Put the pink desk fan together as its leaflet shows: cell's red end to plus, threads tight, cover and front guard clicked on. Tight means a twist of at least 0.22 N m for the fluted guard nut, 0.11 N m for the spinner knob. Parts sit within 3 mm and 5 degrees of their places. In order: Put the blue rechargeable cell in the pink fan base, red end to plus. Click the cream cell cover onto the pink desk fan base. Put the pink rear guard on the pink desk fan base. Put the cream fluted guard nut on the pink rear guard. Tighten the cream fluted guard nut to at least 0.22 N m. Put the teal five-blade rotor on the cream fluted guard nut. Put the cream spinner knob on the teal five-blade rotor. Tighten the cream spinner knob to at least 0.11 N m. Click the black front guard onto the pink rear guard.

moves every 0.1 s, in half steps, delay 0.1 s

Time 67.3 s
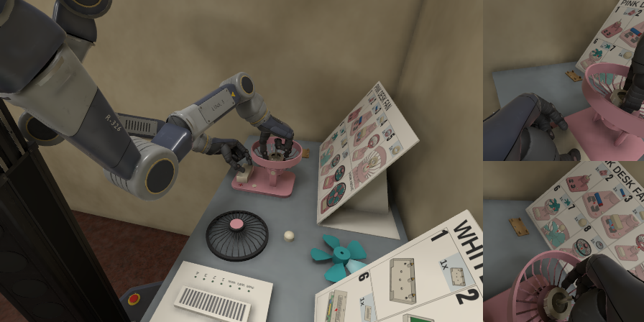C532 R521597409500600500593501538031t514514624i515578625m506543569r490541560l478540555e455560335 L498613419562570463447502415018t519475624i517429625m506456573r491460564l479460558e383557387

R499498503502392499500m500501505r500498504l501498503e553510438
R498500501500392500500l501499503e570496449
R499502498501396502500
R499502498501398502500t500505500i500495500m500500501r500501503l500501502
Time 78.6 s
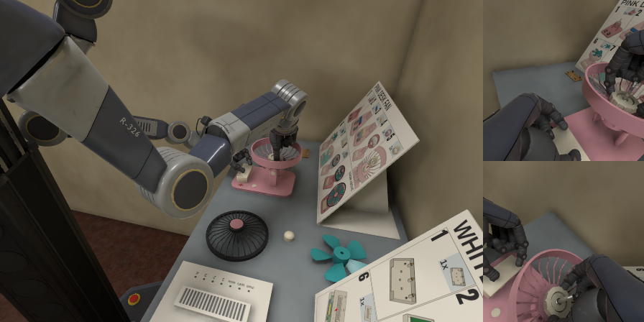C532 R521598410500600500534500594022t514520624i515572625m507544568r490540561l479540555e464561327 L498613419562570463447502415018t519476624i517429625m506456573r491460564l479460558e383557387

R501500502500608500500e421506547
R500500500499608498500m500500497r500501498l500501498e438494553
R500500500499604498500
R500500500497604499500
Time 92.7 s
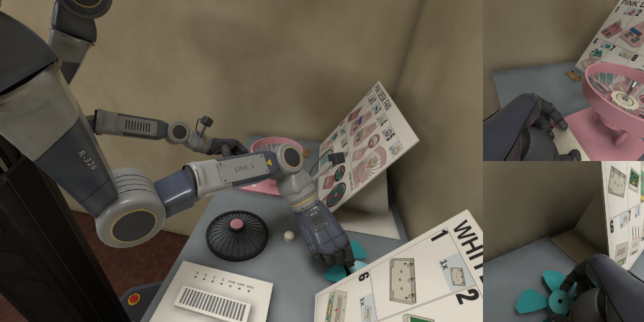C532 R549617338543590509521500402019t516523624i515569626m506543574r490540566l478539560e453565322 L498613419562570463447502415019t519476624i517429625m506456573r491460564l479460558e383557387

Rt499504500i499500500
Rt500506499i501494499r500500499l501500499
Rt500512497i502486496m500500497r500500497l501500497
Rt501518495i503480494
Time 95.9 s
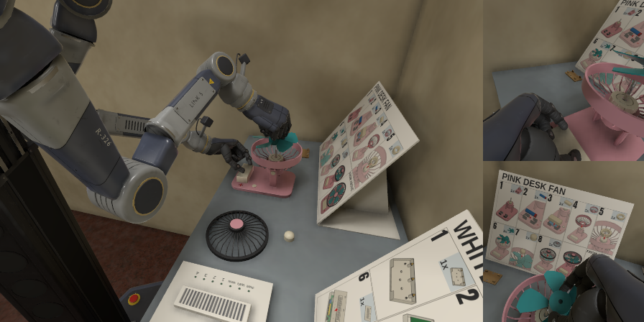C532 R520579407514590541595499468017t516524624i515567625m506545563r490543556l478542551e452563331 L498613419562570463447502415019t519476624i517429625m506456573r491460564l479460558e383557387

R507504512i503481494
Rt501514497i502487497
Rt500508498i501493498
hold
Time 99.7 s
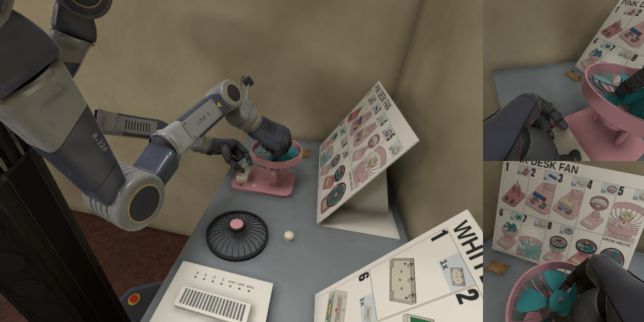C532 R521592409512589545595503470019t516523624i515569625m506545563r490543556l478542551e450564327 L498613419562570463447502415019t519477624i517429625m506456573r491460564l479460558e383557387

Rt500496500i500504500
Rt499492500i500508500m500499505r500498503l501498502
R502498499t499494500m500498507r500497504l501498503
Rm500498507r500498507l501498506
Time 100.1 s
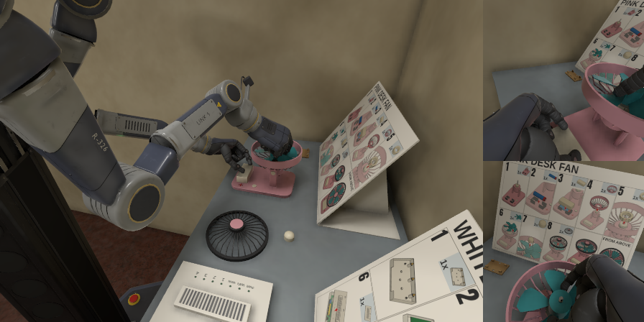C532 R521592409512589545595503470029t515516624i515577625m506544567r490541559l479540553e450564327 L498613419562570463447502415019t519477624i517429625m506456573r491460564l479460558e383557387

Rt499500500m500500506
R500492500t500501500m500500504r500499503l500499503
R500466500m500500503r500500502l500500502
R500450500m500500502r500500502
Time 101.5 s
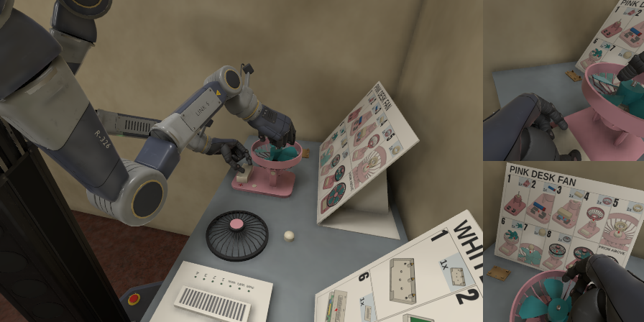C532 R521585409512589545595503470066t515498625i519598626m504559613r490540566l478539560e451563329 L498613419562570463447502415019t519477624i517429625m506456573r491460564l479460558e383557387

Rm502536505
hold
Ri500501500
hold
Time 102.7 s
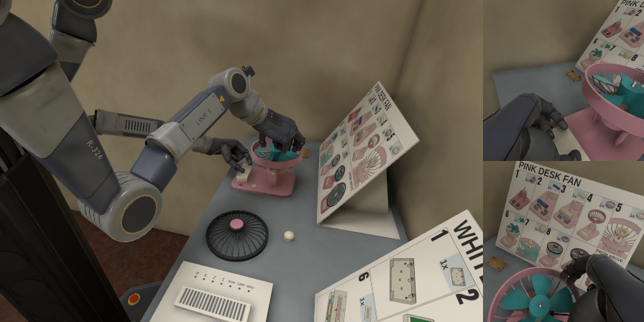C532 R521585398502592540599502489061t515511625i523588626m507586625r490540566l478539560e449566321 L498613419562570463447502415019t519477624i517429625m506456573r491460564l479460558e383557387

R506500437486468500500t500508500i500489500m500489500
R505500440486466500500t500502500i500490500m500495500
R505502440485466498500t500502500i500495500m500497500
R503506441485466495500t500502499m500498499
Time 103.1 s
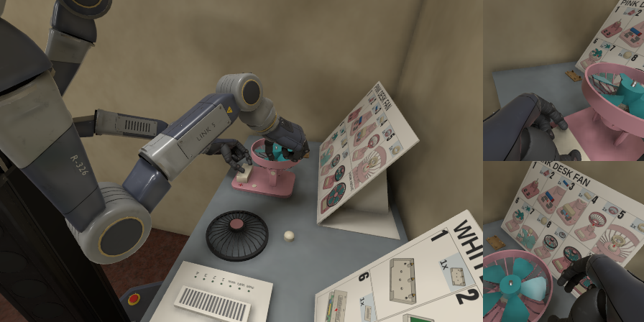C532 R522584384494596529599502514040t515520625i523574626m506574625r490540566l478539560e447567315 L498613419562570463447502415019t519477624i517429625m506456573r491460564l479460558e383557387

R503514444485466495500t501510498i500496499m500494499r500500498l501501498
R502524450485468495500t500501500i500499500m500499500r500501500l501500500
R502532454487468494500t500498501m500501501r500500501
R501542457487466494500r500500501l500500501
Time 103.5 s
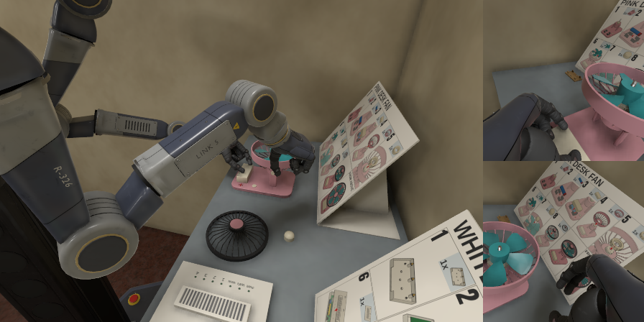C532 R523589372492598516592501538032t515524624i523572625m506571625r490541565l479539559e444568310 L498613419562570463447502415019t519477624i517429625m506456573r491460564l479460558e383557387

R502548458489466493500
R502548461489468493500t500499500
R500548462488468491500
R500542467490470492500
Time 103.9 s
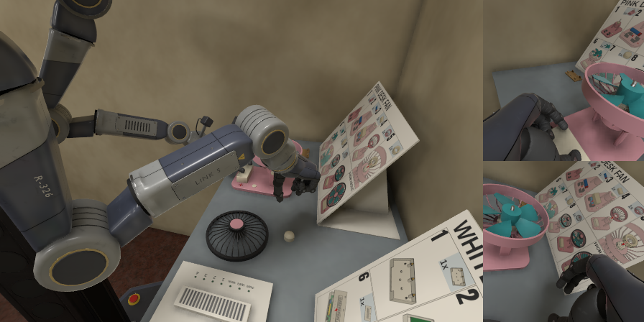C532 R523599362495600506580501560036t515521625i523573626m506572625r490540566l479539560e440568307 L498613419562570463447502415019t519477624i517429625m506456573r491460564l479460558e383557387

R501534471493476493500
R501524478496484493500
R500516486497490495500
R499508494499494498500
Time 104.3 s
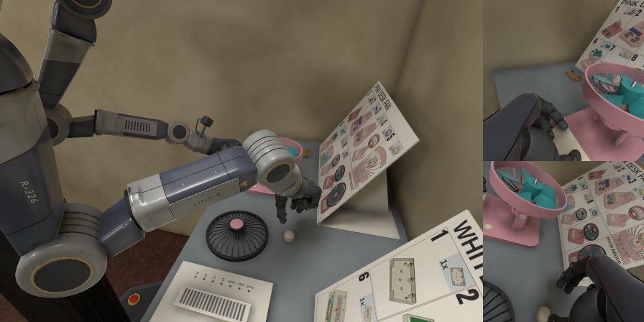C532 R523605356500600501569500572036t515521625i523573626m506572625r490540566l479539560e438568306 L498613419562570463447502415019t519477624i517429625m506456573r491460564l479460558e383557387

hold
hold
R502514499
R502528499498500501500
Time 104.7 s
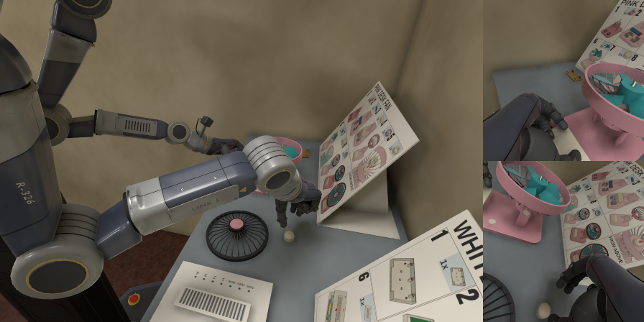C532 R523606356500600501568500573036t515521625i523573626m506572625r490540566l479539560e438568306 L498613419562570463447502415019t519477624i517429625m506456573r491460564l479460558e383557387

R502542496
R502548496499502498500
R501546497
R500536500500500500500t500505500i500495500m500495500
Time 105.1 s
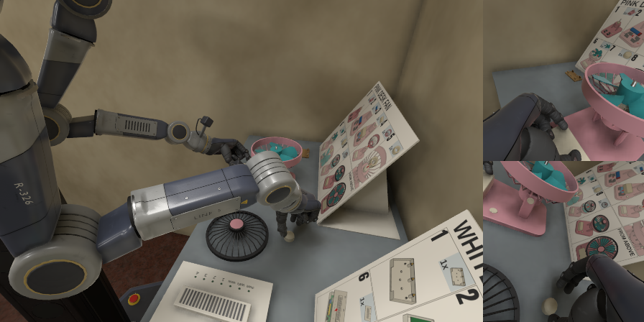C532 R524616355500600499569500573036t515521625i523573626m506572625r490540566l479539560e437568305 L498613419562570463447502415019t519477624i517429625m506456573r491460564l479460558e383557387

R500524500t500506500i500494500
R500514500i500494500m500495500
R500508500t500505500i500494500m500494500
Rt500505500i500494500m500495500
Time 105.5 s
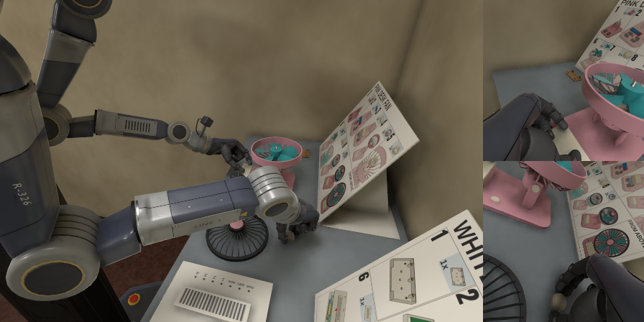C532 R524620355500600500568500573025t515527625i524566626m506567626r490540566l479539560e437568305 L498613419562570463447502415019t519477624i517429625m506456573r491460564l479460558e383557387

Rt500505500i500493500m500494500
Rt500500499i500493500m500499500
Rt500506498i499495498m500497498
Rt501515496i499493497m499494497r500500497l500500498
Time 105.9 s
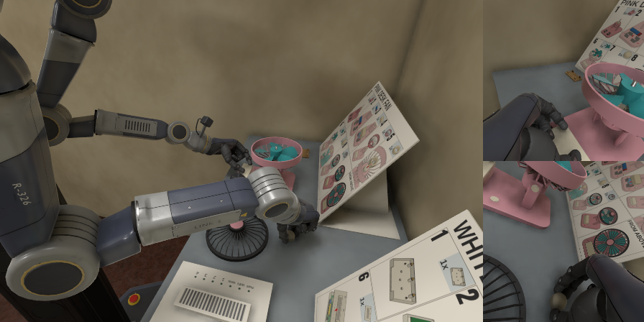C532 R524620355500600500569500573020t515528625i524562627m507563626r490540566l479539560e437568305 L498613419562570463447502415019t519477624i517429625m506456573r491460564l479460558e383557387

Rt502523493i498491496m499491496l501500497
Rt502520494m500492497r500500497
Rt503520493m500491496r500500497l501501497
Rt503521493i498489496m500490496r500500497
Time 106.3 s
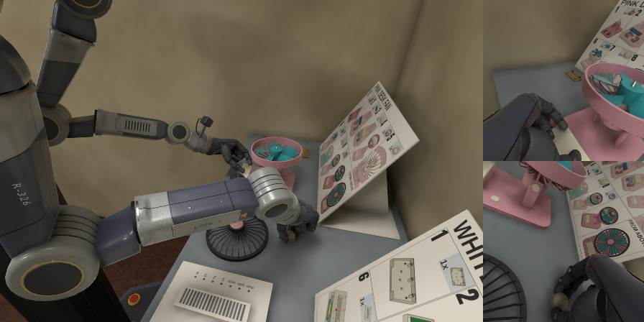C532 R524620355500600500568500573016t515531624i524562626m506562625r490540563l479539557e437568305 L498613419562570463447502415019t519477624i517429625m506456573r491460564l479460558e383557387

Rr500500497l500500498
R500500500r500500497l500500498
R500494500
R501486502t502518494i499491497m499492496r500501497l500501498
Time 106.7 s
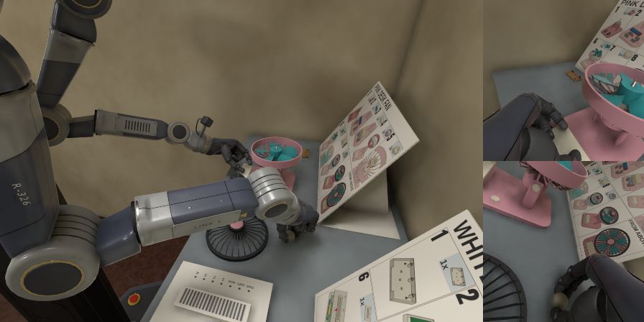C532 R524620354500600500568501573016t515531624i523561625m507562625r490540559l479540554e437568305 L498613419562570463447502415019t519477624i517429625m506456573r491460564l479460558e383557387

R501472509500496500500t501514496i499493498m499493498l500501498
R501456516500488500500
R500440526500482500500r499501499l500501499
R500430533500476500500m500493497l500501499
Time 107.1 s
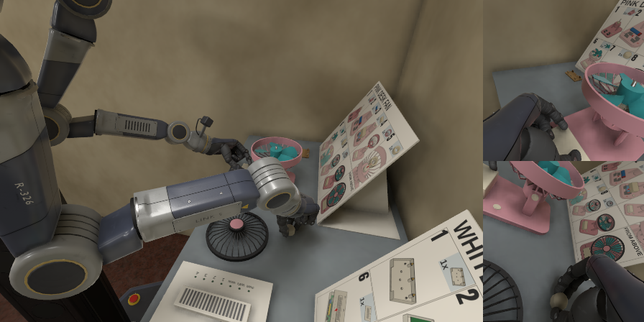C532 R524613357500600500564500577017t515531624i524562626m506563626r490541557l479541552e439568306 L498613419562570463447502415019t519477624i517429625m506456573r491460564l479460558e383557387

R498422542500470500500
R498420546500466500500t502517495i499491497m500492496r500502499
R497422549500464500500t502519494i499490497m500491496
R498426553500464500500t502517495i499491498m500492497
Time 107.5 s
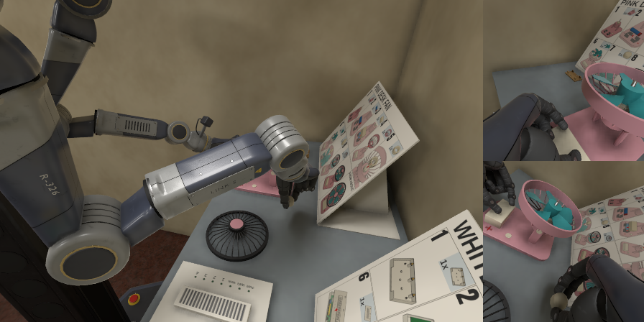C532 R523596366501600500545500590016t515531624i524562625m506562625r490543556l478542551e449567312 L498613419562570463447502415019t519477624i517429625m506456573r491460564l479460558e383557387

R498438560498464501500t501515496i498493498
R496452569499462503500m499493497
R495470579501464502500e550476546
R496486588500464500500e544472548
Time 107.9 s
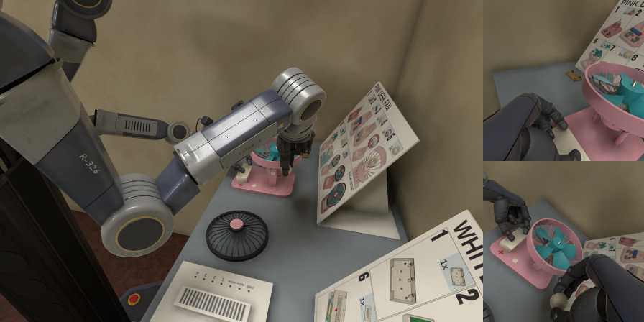C532 R522583380500600499518501598017t515530624i524561626m506562625r490543556l478542551e462563322 L498613419561570463447502415019t519477624i517429625m506456573r491460564l479460558e383557387

R494494593500464500500t502516495i499492497e544468548
R495498590502466499500t502518494i499491497m500492497
R496500580502470499500t502520493i499490496m500491496
R496500569500474500500t502521493m500490496
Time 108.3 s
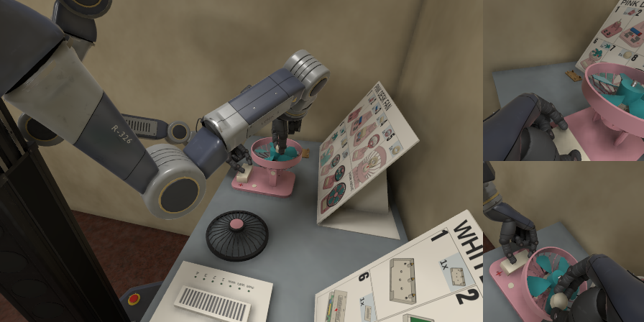C532 R521582400500600499491501600016t515531624i524561625m506562625r490543556l478542551e471555332 L498613419562570463447502415019t519477624i517429625m506456573r491460564l479460558e383557387

R497500549501482502500
R497500530503488501500
R499500513
Rt502514495i498493498m500493497
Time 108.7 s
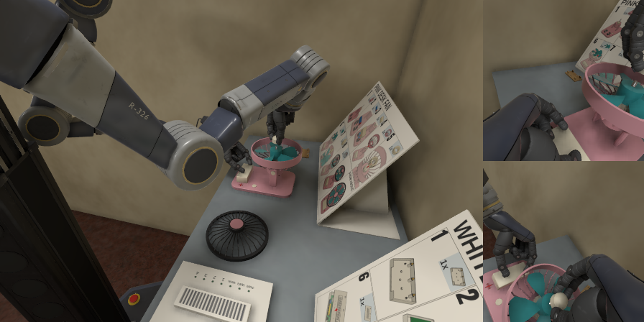C532 R521582409500600499478500598016t515531624i525561625m506562625r490543556l478542551e475551336 L498613419562570463447502415019t519477624i517429625m506456573r491460564l479460558e383557387

R500500500
hold
Rt502515496
R499504498
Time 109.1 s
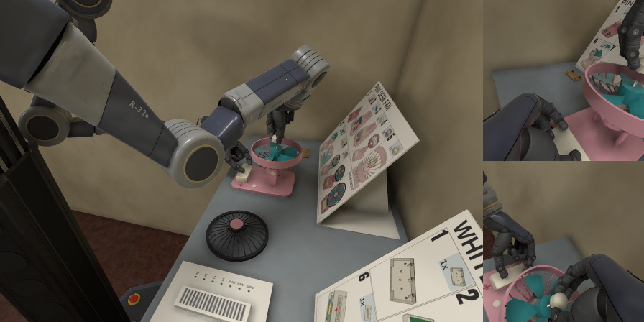C532 R521582409500600500479500598016t515530624i524562625m507562625r490543556l478542551e475551336 L498613419562570463447502415019t519477624i517429625m506456573r491460564l479460558e383557387

R499510498
R501514497
R502516499
R502516499
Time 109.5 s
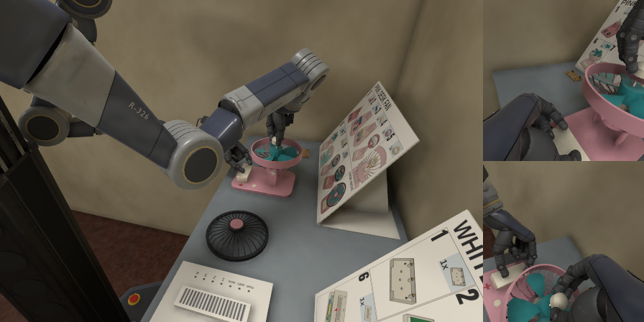C532 R521585409500600500478500598017t515530624i524562625m507562625r490543556l478542551e475552336 L498613419562570463447502415019t519477624i517429625m506456573r491460564l479460558e383557387

R500512500
R500510500
R500508500
R500506500
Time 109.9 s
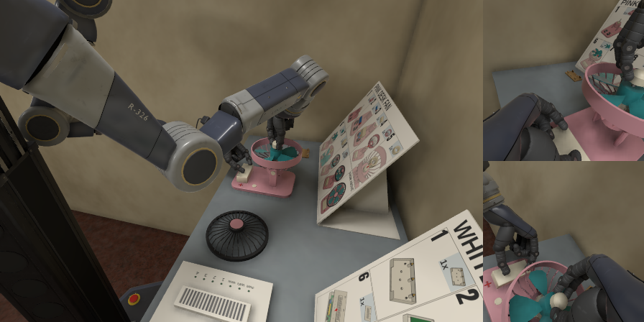C532 R521587409500600500479500598017t515530624i524562625m507562625r490543556l478542551e474552336 L498613419562570463447502415019t519477624i517429625m506456573r491460564l479460558e383557387

R500504500
hold
hold
R500500500500546500500
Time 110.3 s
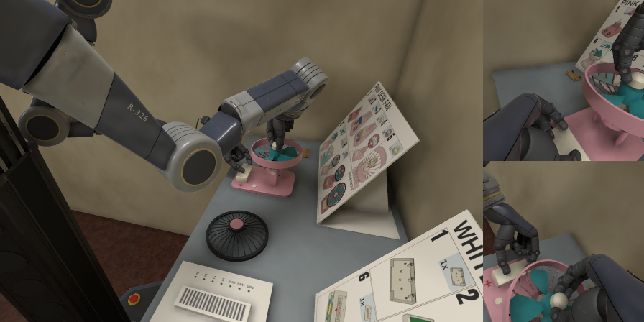C532 R521588409500600500479500598016t516531624i524562625m507562625r490543556l478542551e474552336 L498613419562570463447502415019t519477624i517429625m506456573r491460564l479460558e383557387

R498500501500592500500t501513496i499493498m499494498
R497500499499606498500t500514496
R498500501499606498500t501516495i498492497m499493497e438528491
R498500501500606500500t502518494i498491497m500491496
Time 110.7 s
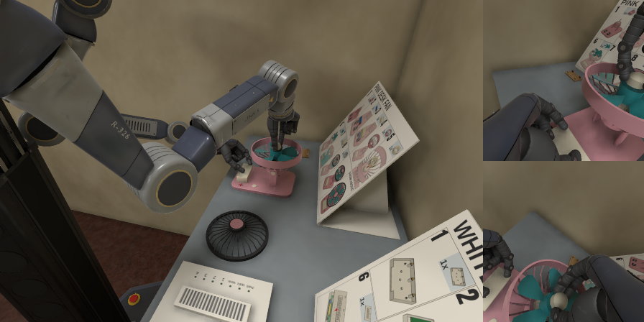C532 R521588409500600499550501587016t515531624i524561625m506563625r490543556l478542551e461560332 L498613419562570463447502415019t519477624i517429625m506456573r491460564l479460558e383557387

R500500500500604500500m500491497e460502523
R501500502499606498500t503517495
R501498502499610498500
R501498502499610498500
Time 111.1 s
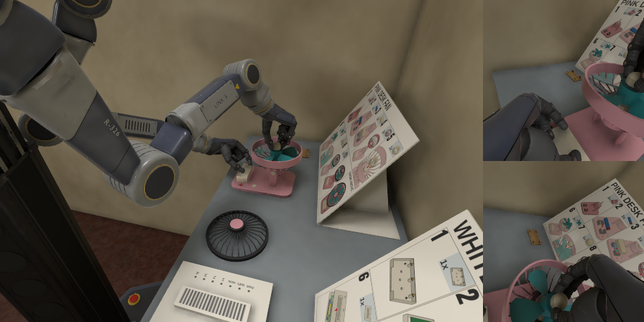C532 R521588409499600500597501524016t515530624i524561625m506562625r490543556l478542551e455558339 L498613419562570463447502415019t519477624i517429625m506456573r491460564l479460558e383557387

R501498502499606498500t502515495i499493498m500493497
R500498500499574498500t501506498i499497499m500497499
Rt500499500i500501500m500501500
R500498500498506501500t500499500i500502500m500502500
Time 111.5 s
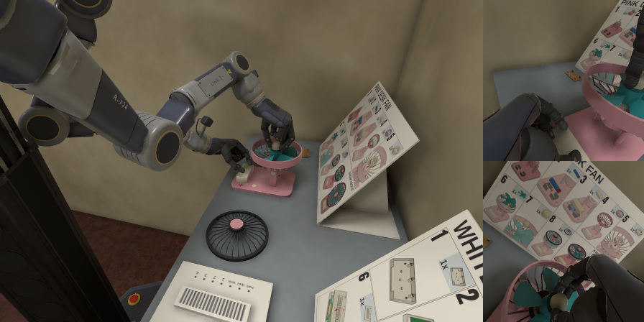C532 R521588410501600500596500472018t514529624i524562625m506563625r490543556l478542551e456551350 L498613419562570463447502415020t519477624i517429625m506456573r491460564l479460558e383557387

R500498500498498501500t501498500i500503500m500503500
R500498500501462502500t501497500i500504500m500504500
R500500500501418502500t501495500i500506500m500505500r500498504l500499503
R500502496500396500500t500497500m500503500r500499503
